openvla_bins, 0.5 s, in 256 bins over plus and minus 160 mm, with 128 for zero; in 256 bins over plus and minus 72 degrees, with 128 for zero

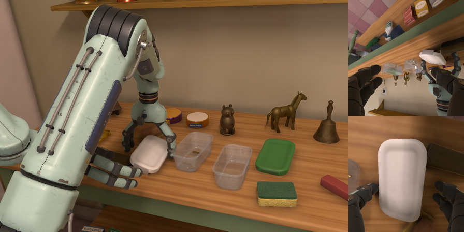R -81 108 1110, -1 89 46, -95 -16 28, 127, tips 0 -75 177, 15 74 178, -15 75 178. L -140 127 858, 71 28 65, -57 -31 76, 113, tips 0 69 177, 15 -67 178, -15 -67 178. Camera 597, -8 -90 -43

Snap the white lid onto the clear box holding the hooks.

124 123 122 132 112 139 192 128 132 128 128 121 128 128 120 129 128 128 128 128 128 128 191 128 128 128 128 128 128 128 128 128
